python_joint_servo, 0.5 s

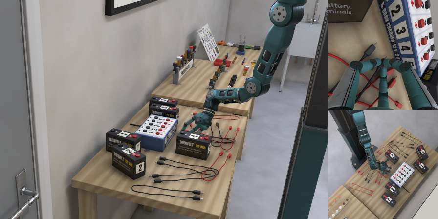R joints 30 7 61 37 -83 -6, 457 -62 19, 66 16 -74, 57 -75 34, 10, tips 0 -15 152, 8 5 153, -13 8 152. Torso joints 843. Base. Camera 99 1633 888, 25 -89 -39, -95 -30 6
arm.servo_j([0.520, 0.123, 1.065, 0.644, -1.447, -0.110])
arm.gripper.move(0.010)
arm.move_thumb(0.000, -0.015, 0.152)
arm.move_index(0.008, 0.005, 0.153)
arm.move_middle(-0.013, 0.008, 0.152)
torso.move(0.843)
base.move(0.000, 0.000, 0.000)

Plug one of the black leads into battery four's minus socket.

arm.servo_j([0.521, 0.085, 1.214, 0.636, -1.540, -0.040])
arm.gripper.move(0.000)
arm.move_thumb(0.000, -0.007, 0.148)
arm.move_index(-0.004, -0.003, 0.145)
arm.move_middle(-0.003, 0.001, 0.146)
